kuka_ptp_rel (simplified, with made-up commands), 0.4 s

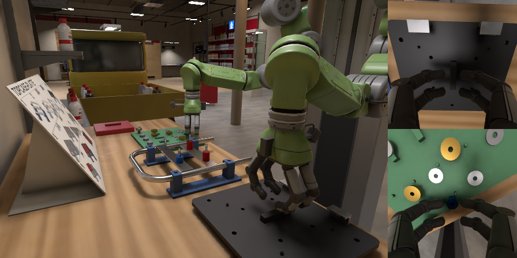R joints 22 -40 76 65 136 125 -125, 383 -318 4, -1 0 -100, -50 -87 0, 28, tips 18 -22 131, 18 22 131, -18 22 130, -18 -22 130. L joints 7 -10 54 66 56 -143 -41, 491 248 41, 0 0 -100, 0 100 0, 24, tips 18 20 131, 18 -20 131, -18 -20 131, -18 20 131. Torso joints 758. Base. Camera 818 536 302, -44 -85 -28, -89 46 0

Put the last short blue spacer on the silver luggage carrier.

R: PTP_REL {A1 -0.03, A2 0.03, A3 -0.17, A4 0.00, A5 0.14, A6 -0.22, A7 0.16}
R: GRIP(20.3)
R: SET_thumb({thumb_x 0.0, thumb_y 6.7, thumb_z -0.3})
R: SET_index({index_x 0.0, index_y -6.3, index_z -0.5})
R: SET_middle({middle_x 0.0, middle_y -5.2, middle_z -0.1})
R: SET_ring({ring_x 0.0, ring_y 5.1, ring_z 0.1})
L: GRIP(23.7)
